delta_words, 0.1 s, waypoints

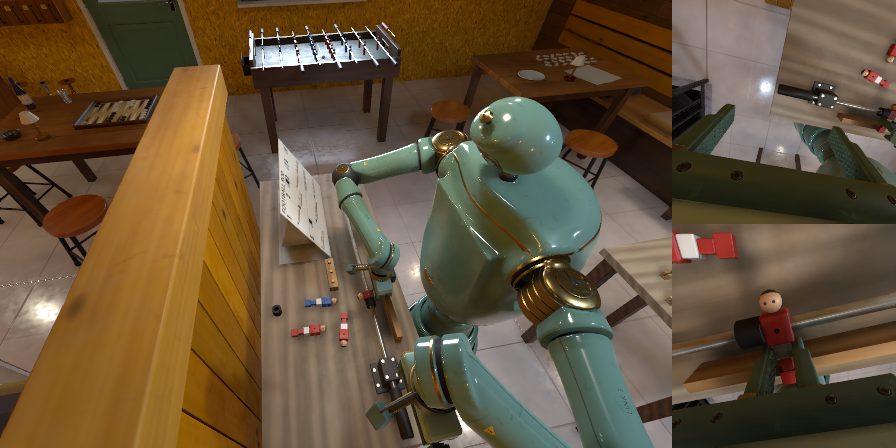R 124 866 493, 2 100 1, -17 -1 99, 20. L 129 592 117, 0 100 0, -17 0 99, 110. Base. Camera 926, -1 74 68, 100 1 0

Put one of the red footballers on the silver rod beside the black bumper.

R near 4 tipaway 0 close 20 L right 0 B500500500
